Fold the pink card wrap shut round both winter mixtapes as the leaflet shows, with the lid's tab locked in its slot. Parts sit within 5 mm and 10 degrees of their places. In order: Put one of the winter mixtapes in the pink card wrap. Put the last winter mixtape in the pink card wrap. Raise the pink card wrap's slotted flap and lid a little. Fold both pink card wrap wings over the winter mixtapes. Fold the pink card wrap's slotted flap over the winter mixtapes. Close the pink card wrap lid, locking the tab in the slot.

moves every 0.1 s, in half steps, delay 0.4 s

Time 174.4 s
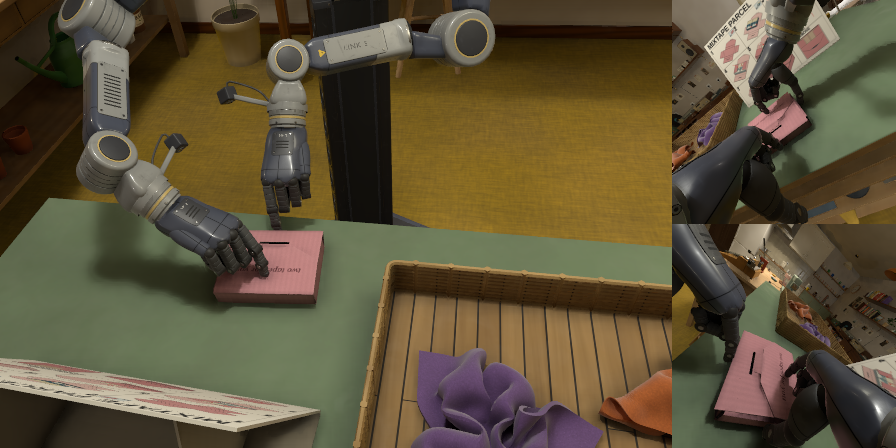C544 R446653390522597491590476463050t515503624i514591625m506543574r490540566l479539559e390591473 L460657424499600492509509599058t515503624i515404625m506456574r490460566l479461560e539613477

R501500508
R501500506i500496500 L502498500
R501500506 L500498500
R501500508
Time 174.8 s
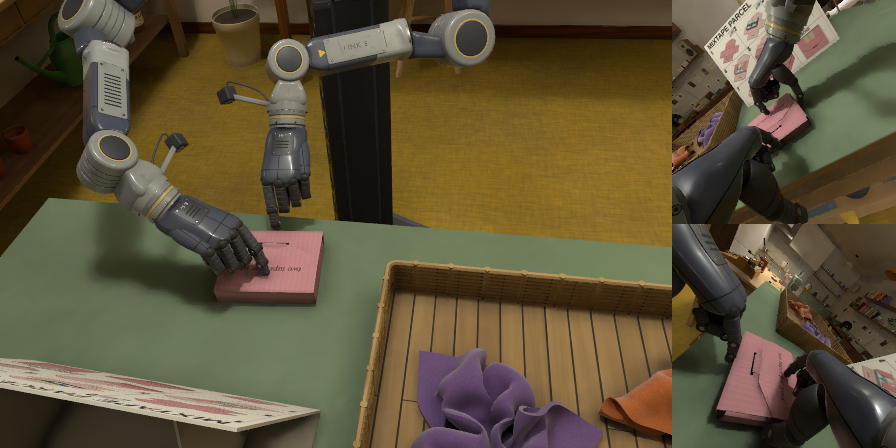C544 R446653391522597491590476463049t515503624i516590626m506543574r490540566l479539559e390591474 L460657424499600491509509599059t515503624i515403625m506456574r490460566l479461560e539613477

Ri500497500
hold
Ri500498500
hold
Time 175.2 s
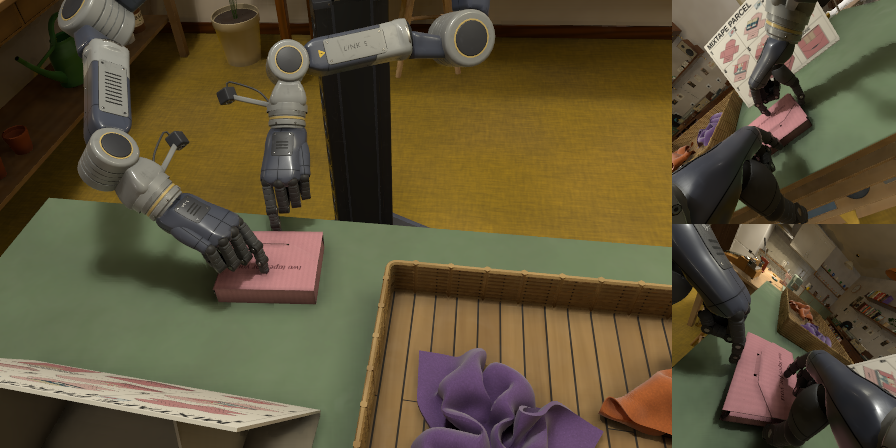C544 R446653392521597491590477463049t515503624i515589626m506543574r490540566l479539559e390591475 L460657424499600491509509599059t515503624i515403625m506456574r490460566l479461560e539613477

R501500504i500499500 L502500500
R502500510
R505502519 Li499500500
R505502523i501499500 L502498500
R505502523i501499500 L502498498
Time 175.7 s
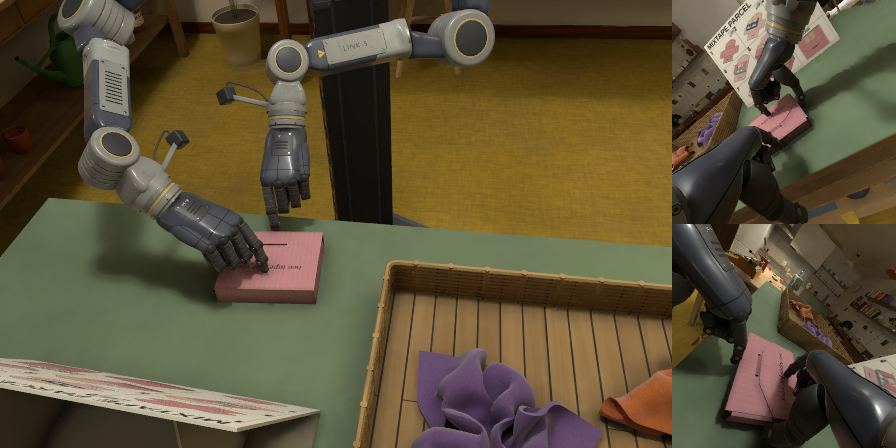C544 R446653392521597491590477463049t515503624i515589625m506543574r490540566l479539559e390591475 L460657424499600491509509599059t515503624i515403625m506456574r490460566l479461560e539613477

R505502523
R503502521
R504502517i502498500 L502500498i500498500
R504502515
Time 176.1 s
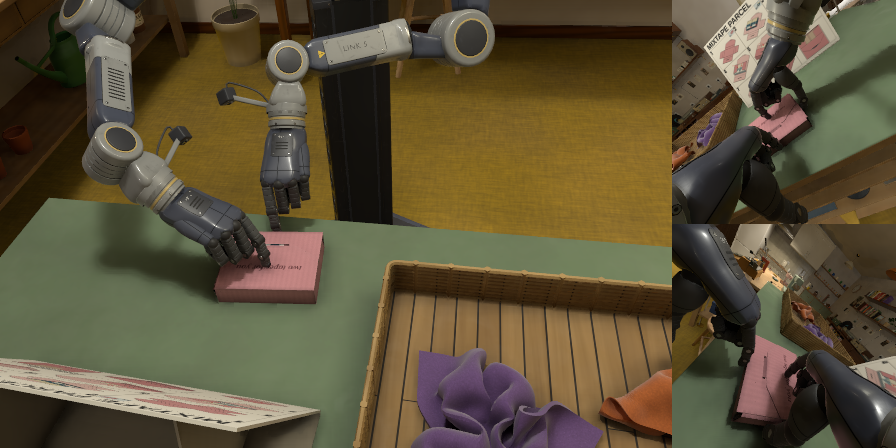C544 R447654396521597491590477463050t515503624i514591625m506543574r490540566l479539559e389591479 L460657423499600491509509599058t515503624i515404625m506456574r490460566l479461560e539613477

R502504510i502497501 L500498498
Li501496499
Ri501496501
hold
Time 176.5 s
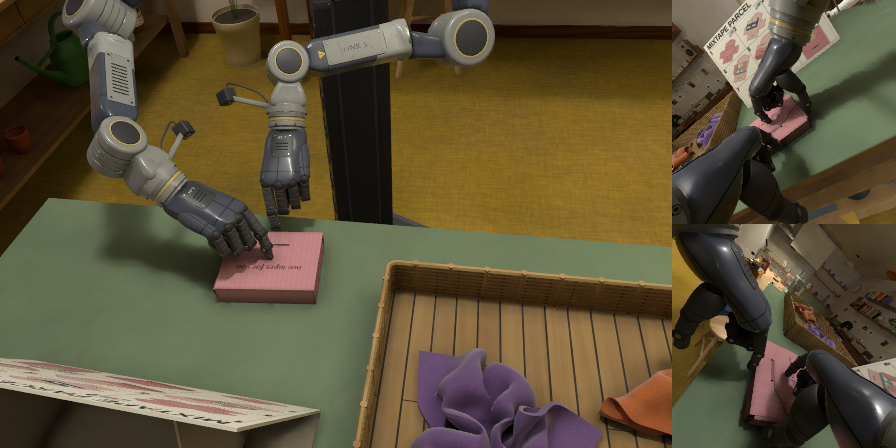C544 R447654400521597491590477463050t515503624i515592625m506543574r490540566l479539559e388592482 L460657423499600491509509599058t515503624i515405626m506456574r490460566l479461560e539613477

Ri501495501 Li501494499
hold
R501496504t500495500i502500501 L501496504i500493498
R501470504t500489500i502505501e486478496 L504480517494500501500e508502501
R495442503500504502500i501507500e475464502 L507464533490500500500i500494498
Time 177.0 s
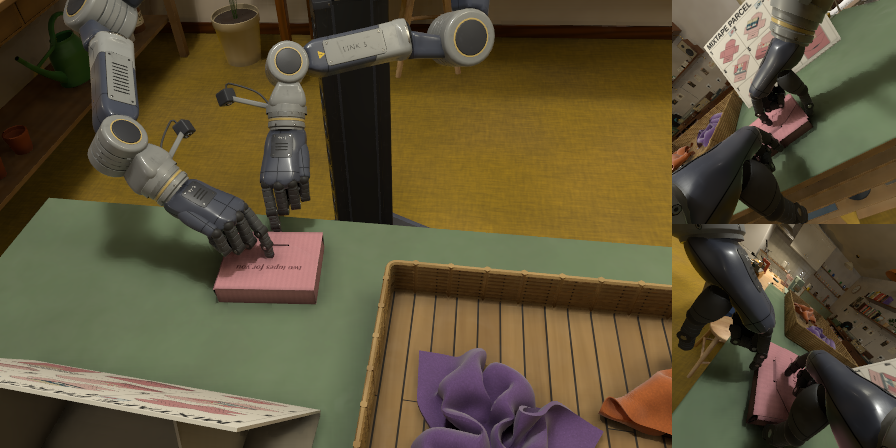C544 R447654400521597491590477463050t515503624i515592625m506543574r490540566l479539559e388592482 L460657423499600491509509599057t515503624i515406626m506456574r490460566l479461560e539613477

R477426505500516500500i499509499e472462526 L513454545492500501500i500499500
R456422510500530500500e470462550 L521446548i500503501
R437418513498542500500e469458568 L527440549498498500500i500505501
R435426512498544498500e475460569 L529436549498496498500
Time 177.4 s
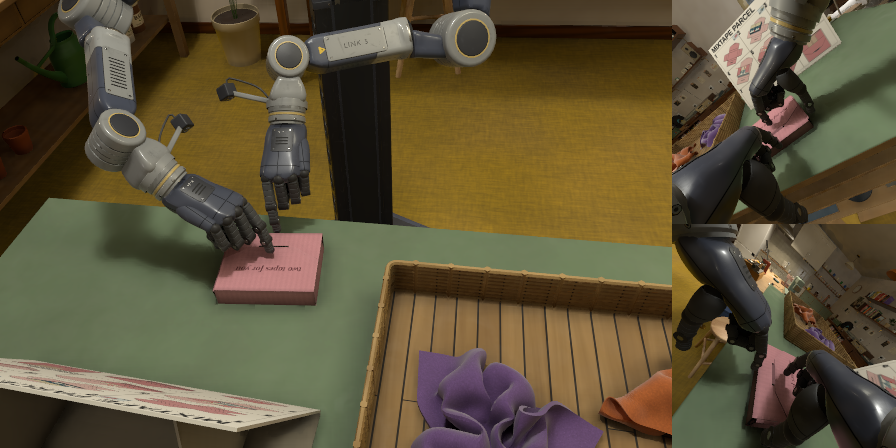C544 R446648400521597491590477462062t515493624i517596626m506543574r490540566l479539559e386588483 L460653426499599488509512599061t515503624i515399624m506456574r490460566l479461560e541613478

R462458508498528498500 L529434549498496498500
R490488502 L528442545
L518468525500498500500
L507490507
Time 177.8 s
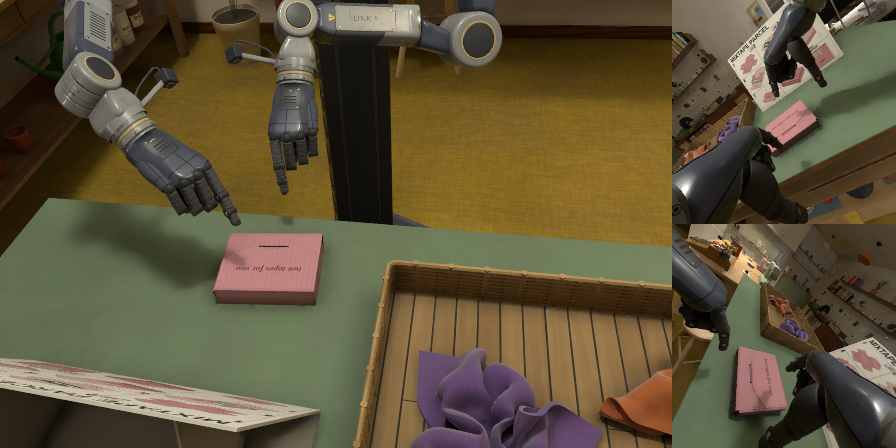C544 R434631402518597485575476438066t515492624i515602625m506543574r490540566l479539559e379579496 L466640436499599485507515599059t515503624i515403625m506456574r490460566l479461560e544616481

hold
hold
hold
hold
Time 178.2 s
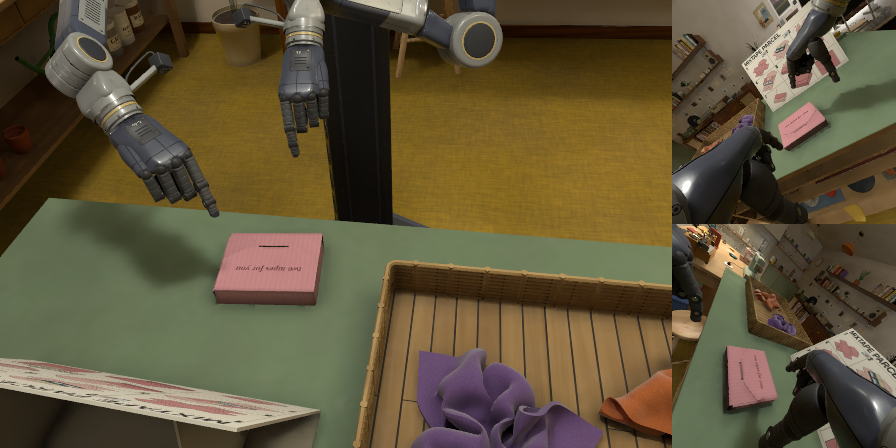C544 R432630402518597484573476436066t515492624i515602625m506543574r490540566l479539559e379578498 L469632442499599484505516599058t515503624i515404625m506456574r490460566l479461560e544616482

hold
hold
hold
hold
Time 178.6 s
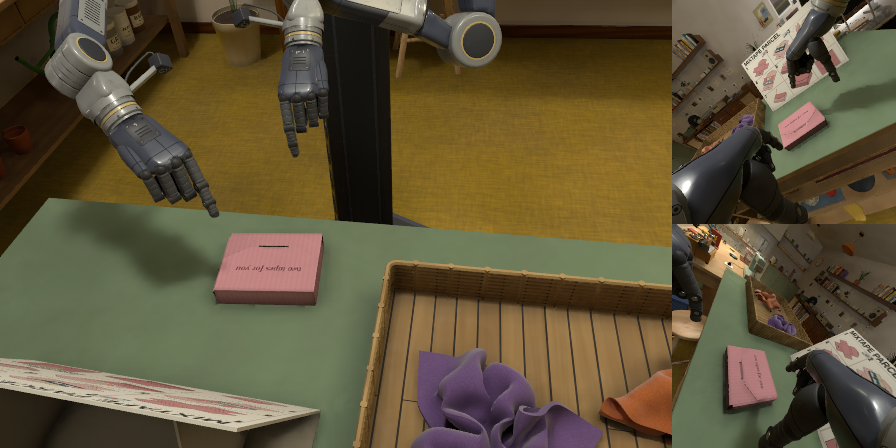C544 R432629402518597484573476436066t515492624i515602625m506543574r490540566l479539559e379578498 L469632442499599484506516599058t515503624i515404625m506456574r490460566l479461560e544616482

R502498502
hold
hold
hold
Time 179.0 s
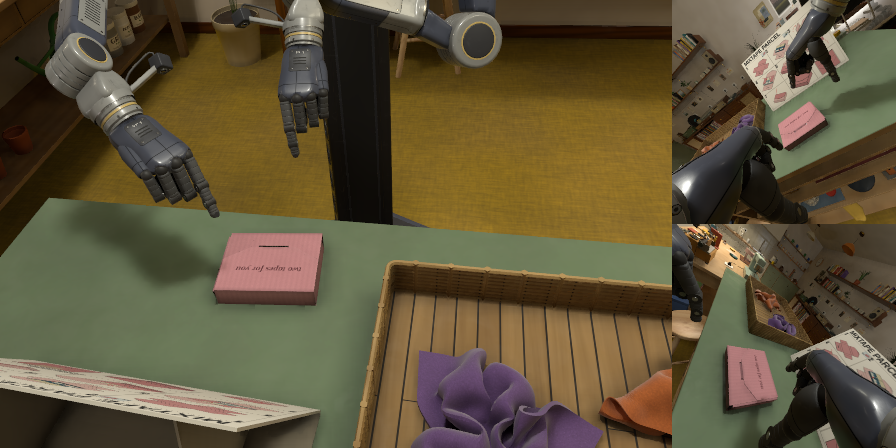C544 R432630402518597484573476436066t515492624i515602625m506543574r490540566l479539559e379578498 L469632442499599485506516599058t515503624i515404625m506456574r490460566l479461560e544616482

hold
hold
hold
hold
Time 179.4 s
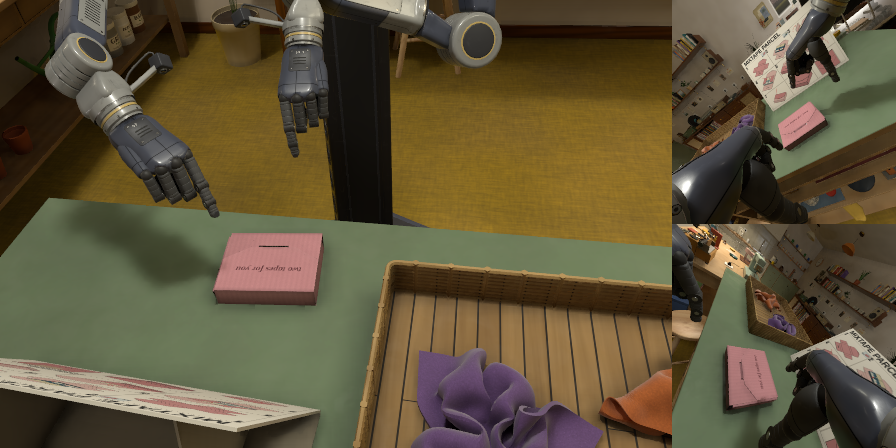C544 R432630402518597484573476436066t515492624i515602625m506543574r490540566l479539559e379578498 L469632442499599484506516599058t515503624i515404625m506456574r490460566l479461560e544616482

done
